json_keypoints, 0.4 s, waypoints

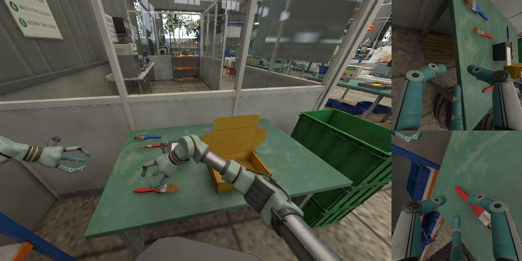R 433 279 89, -19 70 -69, 18 -67 -72, 47, tips 0 -32 147, 27 16 146, -28 16 146. L 457 640 96, 57 -43 -70, 56 -42 72, 48, tips 0 32 147, 28 -16 146, -28 -16 146. Base. Camera 113 21 563, 83 16 -54, 19 -98 0
{"right": {"points": [455.7, 195.5, 172.2, 427.1, 301.6, 113.2, 439.0, 256.3, 64.6], "thumb": [0.0, -31.7, 146.6], "index": [27.4, 15.8, 146.2], "middle": [-27.7, 15.9, 146.2]}, "left": {"points": [388.1, 691.7, 179.6, 476.0, 625.9, 120.3, 438.0, 654.1, 71.6], "thumb": [0.0, 32.0, 146.6], "index": [27.8, -15.7, 146.2], "middle": [-27.8, -15.7, 146.2]}, "base": [0.0, 0.0, 0.000]}

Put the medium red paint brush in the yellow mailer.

{"right": {"points": [452.6, 209.5, 107.1, 422.1, 315.1, 48.2, 434.7, 269.8, -0.5], "index": [27.7, 16.1, 146.3], "middle": [-28.0, 16.2, 146.3]}, "left": {"points": [388.2, 691.8, 179.5, 476.1, 626.0, 120.4, 438.0, 654.3, 71.5], "thumb": [0.0, 32.3, 146.7], "index": [28.1, -15.8, 146.2], "middle": [-28.1, -15.8, 146.2]}}
